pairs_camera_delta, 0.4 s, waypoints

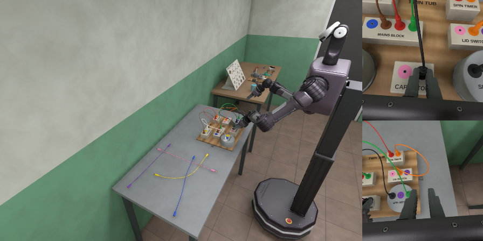R 595 -200 1761, -50 49 71, 52 -49 70, 19. L 468 60 1720, -50 50 71, 52 -48 71, 11. Base. Camera 1095, -4 -83 -56

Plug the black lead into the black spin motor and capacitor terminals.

R: position x=+0 y=+0 z=+0 | L: position x=+0 y=-1 z=+1 rotation rx=-0.1 ry=+0.3 rz=-0.3 grip=+15 | base forward=+0 left=+0 turn_left=+0.0
